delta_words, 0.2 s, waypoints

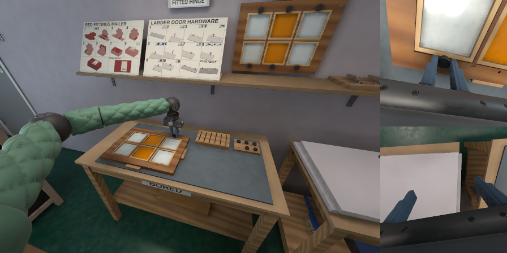R 598 280 276, 0 100 0, -99 0 10, 110. L -100 523 722, 0 100 2, -96 0 27, 23. Base. Head 6 32. Camera 566, 0 54 84, 100 0 0

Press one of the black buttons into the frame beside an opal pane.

L right 0 tipaway 0 open 11 B500500500
